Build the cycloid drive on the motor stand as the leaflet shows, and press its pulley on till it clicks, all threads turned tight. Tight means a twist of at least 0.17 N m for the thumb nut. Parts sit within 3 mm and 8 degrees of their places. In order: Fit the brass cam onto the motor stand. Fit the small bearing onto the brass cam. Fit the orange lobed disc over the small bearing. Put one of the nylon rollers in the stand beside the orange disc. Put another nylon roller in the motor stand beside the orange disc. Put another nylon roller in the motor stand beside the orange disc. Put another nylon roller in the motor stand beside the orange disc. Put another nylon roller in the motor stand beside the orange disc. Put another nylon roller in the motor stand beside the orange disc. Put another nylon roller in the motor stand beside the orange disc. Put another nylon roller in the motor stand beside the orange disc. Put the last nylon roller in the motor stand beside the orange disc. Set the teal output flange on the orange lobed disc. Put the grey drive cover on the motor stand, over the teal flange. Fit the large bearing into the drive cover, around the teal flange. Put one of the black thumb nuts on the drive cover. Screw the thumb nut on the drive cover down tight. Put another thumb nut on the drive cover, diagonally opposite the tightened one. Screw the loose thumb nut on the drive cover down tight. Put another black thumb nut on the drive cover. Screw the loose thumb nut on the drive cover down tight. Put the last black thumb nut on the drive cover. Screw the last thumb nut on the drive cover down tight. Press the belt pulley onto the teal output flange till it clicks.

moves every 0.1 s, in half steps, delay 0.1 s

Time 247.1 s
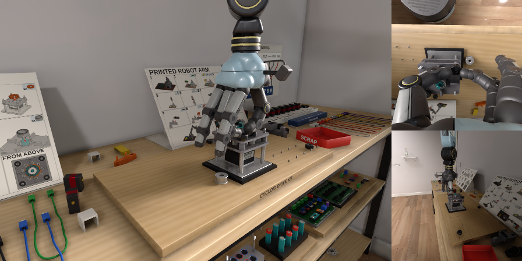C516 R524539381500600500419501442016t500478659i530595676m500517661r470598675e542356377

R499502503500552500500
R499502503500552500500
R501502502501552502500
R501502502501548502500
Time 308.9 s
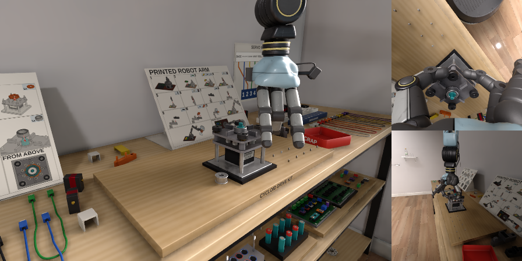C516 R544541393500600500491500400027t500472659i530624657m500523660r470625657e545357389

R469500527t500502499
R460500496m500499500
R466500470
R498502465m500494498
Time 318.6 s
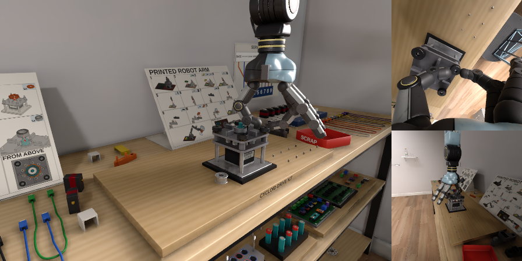C516 R541540395500600500590500457017t500476658i530618663m500516661r470618662e545355385

Ri500492505r500492505
Ri500492505r500492505
R500500500500510500500i500492505r500492505
R500500500500528500500i500492505r500492505
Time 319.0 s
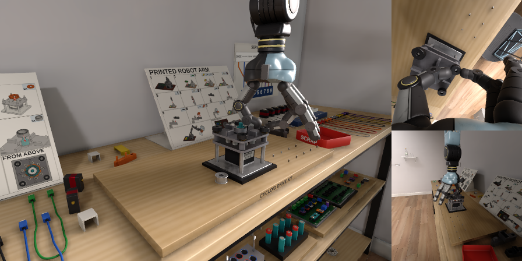C516 R541540395500600500590500457017t500477658i530608669m500517661r470608669e545355385

R500500500500542500500i500492504r500492505
R500500500500550500500i500493503r500493503
R500500500500550500500i500495502r500496502
R500500500499550498500i500496502r500497501
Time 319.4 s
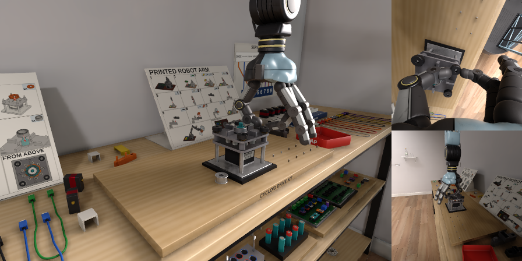C516 R541540395500600500577500436017t500477658i530598675m500517661r470599675e545355386

R500500500499550498500
R500502500500550500500
R499500498500550500500
R497500499500550500500r500499500
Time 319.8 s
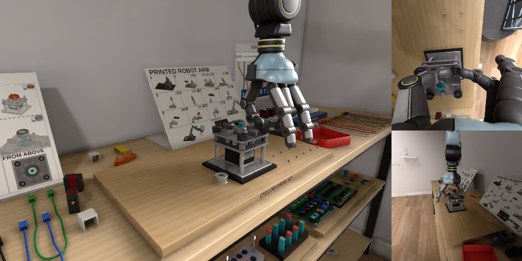C516 R541540395500600500550500414016t500477658i530594676m500517661r470596676e546355389

R497502499500550500500
R497500499500550500500
R497500499500540500500
R497502499500522500500
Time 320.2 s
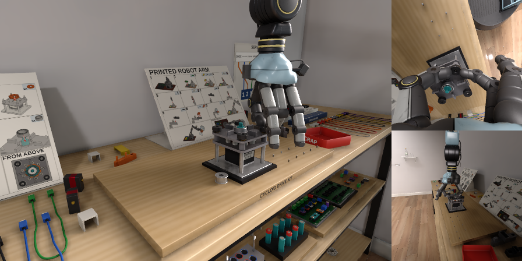C516 R540540395500600500518500402016t500477659i530594677m500516661r470595676e546355389

R500502500
hold
hold
Rt500510495m500483491
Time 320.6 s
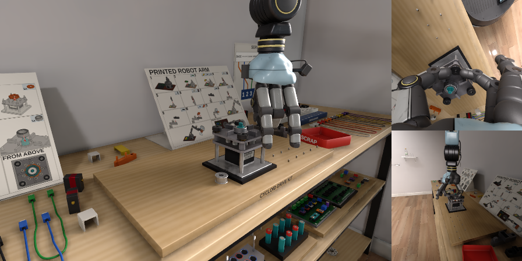C516 R540540395500600500510500400016t500477659i530594677m500516661r470595676e546355389

Rt500499500m500499500
R500500500m500501500
Rt500499500
Rt500499500m500502500
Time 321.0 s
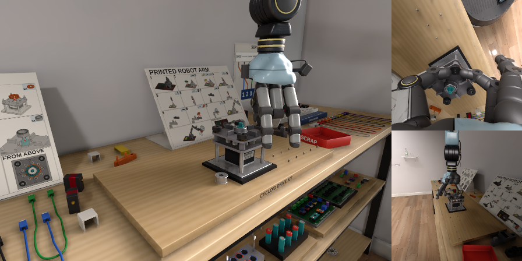C516 R540540395500600500509500400017t500476659i530594677m500516661r470595676e546355389

Rt500498500i500506497m500504500r500506498
Rt500496499i500515492m500507499r500514492
Rt500497499i500520489m500505499r500520489
Rt500500499i500519488r500518488
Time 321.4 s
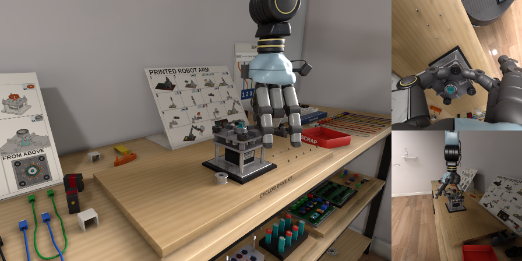C516 R540540395500600500509500400024t500474658i530604672m500522661r470604672e546355389

Rt500501500i500515489r500515489
Ri500510492r500506495
Ri500507494r500504497
Rr500504497
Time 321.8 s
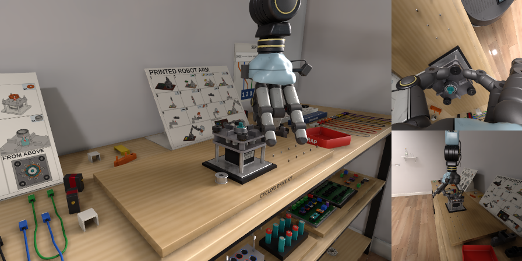C516 R540540395500600500509500400026t500474658i530622659m500523660r470618663e546355389

Rr500505496
R500500500r500505496
Rt500498500m500502500r500504496
R500490500t500495500m500505500
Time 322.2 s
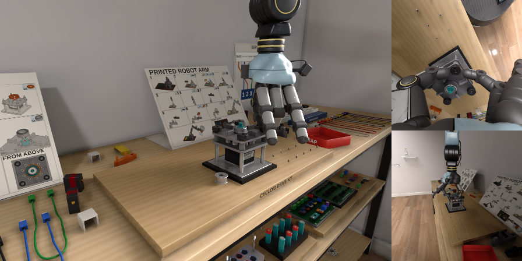C516 R540540395500600500509500400026t500474658i530624657m500523660r470623659e546355389

R500480500500502500500m500505500r500503497
R497466499500508500500
R495462496500514500500
R486472491500530500500
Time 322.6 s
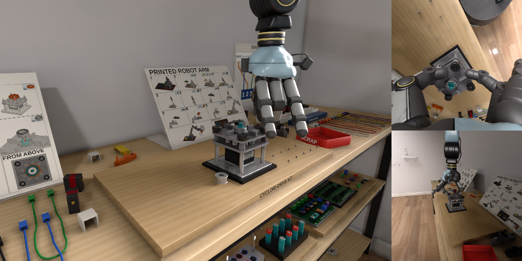C516 R540535394500600500505500400035t500470658i530624657m500528660r470622660e548352390

R479488486499546498500r500504496
R470498482499564498500
R465498480500576500500
R463500477500582500500
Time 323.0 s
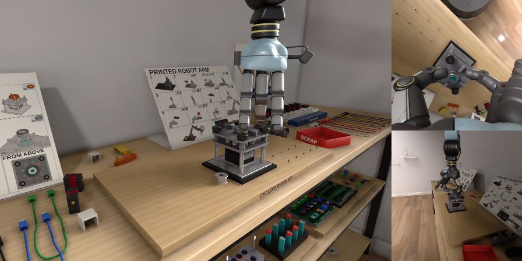C516 R535532391500600500470500405036t500469658i530624657m500528660r470622659e550348389

R462500475500582500500
R461500477500584500500
R461500477502584499500
R460500476500584500500
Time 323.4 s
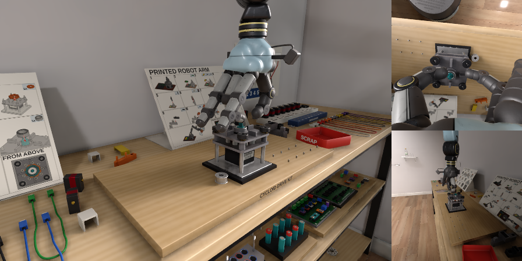C516 R527532387500600500421500439036t500469658i530625657m500528660r470622659e548349384

R462502475500582500500
R463504477500584500500
R463506477500582500500e481514442
R463514477502580499500e479522443
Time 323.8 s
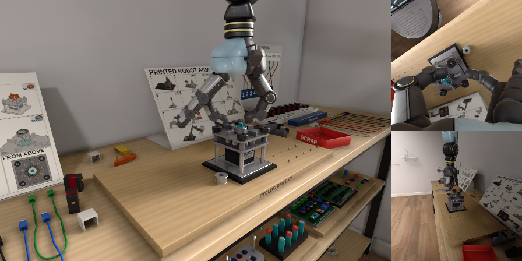C516 R519533382501600500400501494036t500469658i530625657m500528660r470622659e544351375

R466526477503576501500e476532449
R473550483501560502500e471550466
R483568489501542502500e468566485
R490576494500524500500e470572502
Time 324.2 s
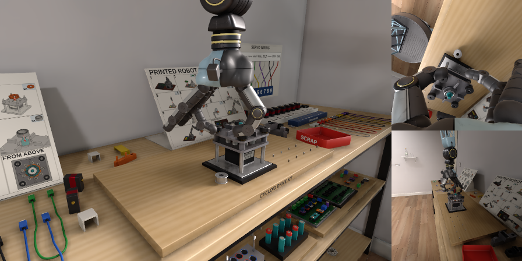C516 R513540377500600500409500541036t500469658i530625657m500528660r470622659e539357365

R494570497500510500500e476564510
R500552500e484548513
R502532499499500503500e491530509
R501514502e497512506
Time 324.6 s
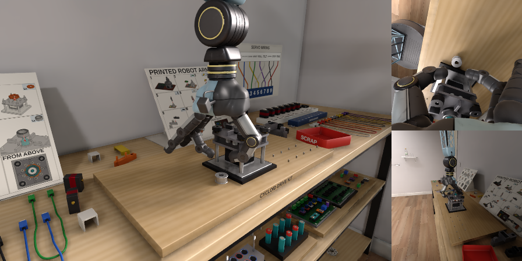C516 R512553377501600500412501548036t500469658i530625657m500528660r470622659e534370365

Re499504507
hold
hold
hold
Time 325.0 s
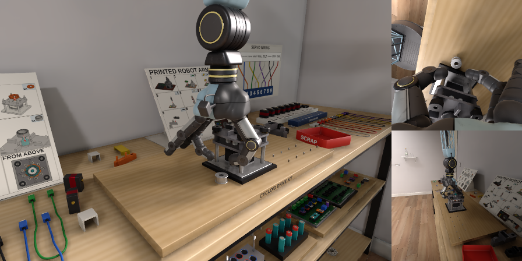C516 R512554377500600500412500548036t500469658i530625657m500528660r470622659e534372366

hold
R499508498
R499518498
R499532498
R500538500
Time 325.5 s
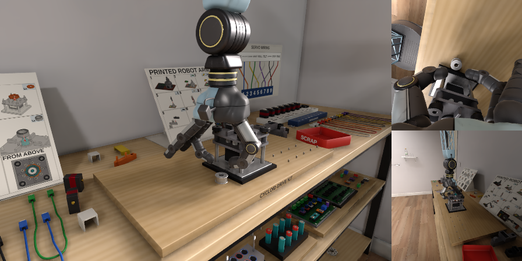C516 R512557376500600500412500548036t500469658i530625657m500528660r470622659e533374367

R500534500
R500524500
R500510500
hold
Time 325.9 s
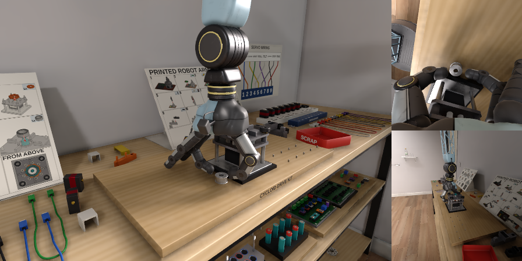C516 R511563376500600500412500548036t500469658i530625657m500528660r470622659e532380368

hold
Rt500502500m500498500r500503498
Rt500505500m500495500
Rt500505500m500495500
